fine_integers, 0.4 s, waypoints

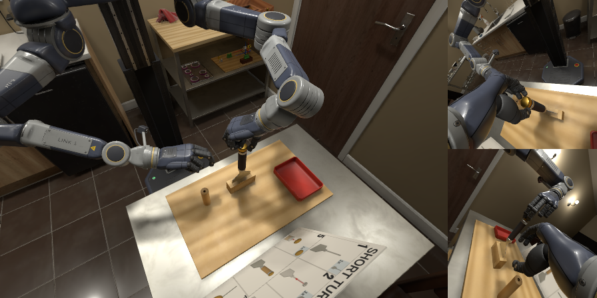R 488 9 973, 24 52 -82, 34 74 57, 43, tips 15 18 124, 24 77 125, 6 76 125, -10 40 66, -21 39 60. L 533 125 1041, 0 0 -100, 76 65 0, 27, tips 15 -26 125, 24 -68 125, 6 -68 125, -10 -40 66, -21 -39 59. Base. Camera 858 -103 1521, -56 28 -78, 49 87 -4
48821,876,97301,6191,28090,8827,4346,1515,1787,12402,2370,7650,12531,605,7614,12505,-986,3990,6613,-2139,3915,5951,53313,12452,104070,13049,28544,-39,2678,1471,-2635,12455,2371,-6784,12534,582,-6842,12495,-978,-4004,6610,-2117,-3888,5928,0,0,0

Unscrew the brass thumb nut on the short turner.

48802,874,97311,6190,28090,8824,4367,1528,1765,12402,2367,7659,12530,602,7620,12501,-993,4003,6547,-2109,3940,6002,53295,12473,104084,13041,28544,-34,905,1459,-2666,12390,2381,-6682,12451,580,-6184,12502,-983,-4011,6570,-2089,-3889,5928,2,-21,-1
